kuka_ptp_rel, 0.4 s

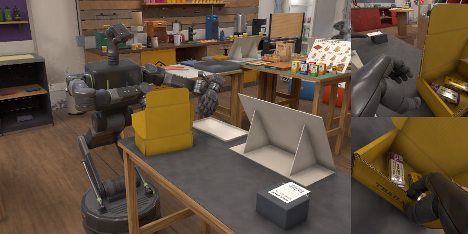R joints 98 12 -92 110 52 -96 102, 465 34 46, 1 0 -100, 100 -9 1, 0, tips 15 39 122, 24 51 124, 7 50 124, -10 44 56, -22 41 51. L joints 64 57 -37 92 104 -59 10, 568 227 150, -6 -66 -75, -92 33 -21, 44, tips 15 -17 124, 21 -76 125, 4 -76 125, -13 -77 121, -28 -79 109. Torso joints 187. Base. Camera 1795 -678 643, -80 50 -32, 53 84 -2

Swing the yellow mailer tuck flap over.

R: PTP_REL {A1 1.07, A2 0.11, A3 1.43, A4 0.29, A5 1.45, A6 -1.02, A7 -0.61}
R: SET_thumb({thumb_x -4.8, thumb_y -32.8, thumb_z 16.9})
R: SET_index({index_x 4.9, index_y 17.4, index_z 8.8})
R: SET_middle({middle_x 2.2, middle_y 16.3, middle_z 9.5})
L: PTP_REL {A1 -0.04, A2 0.08, A3 0.01, A4 0.21, A5 -0.05, A6 0.06, A7 0.13}
L: GRIP(43.7)
